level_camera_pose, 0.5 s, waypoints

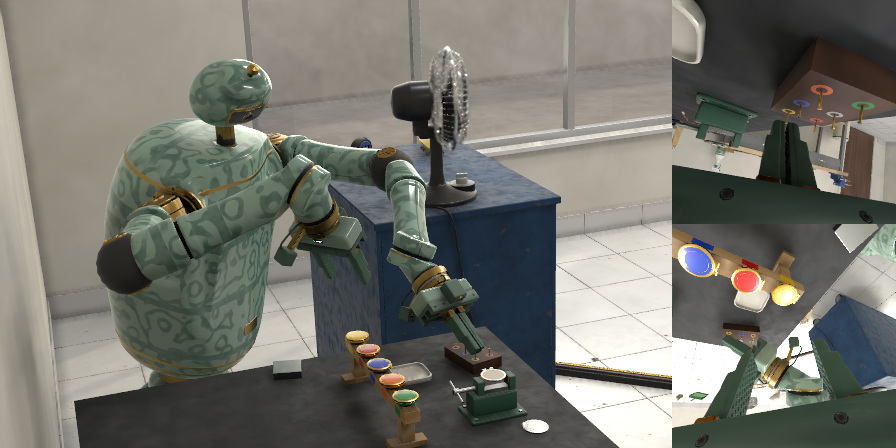R -19 619 1635, 28 86 42, -83 0 55, 56. L 193 787 1687, 46 61 -64, 79 5 61, 2. Camera 832, -2 31 95, 100 6 0
R495655659528586542417500555056 L548697672546561436579505561002

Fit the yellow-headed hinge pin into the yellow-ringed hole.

L548697672546561436579505561017
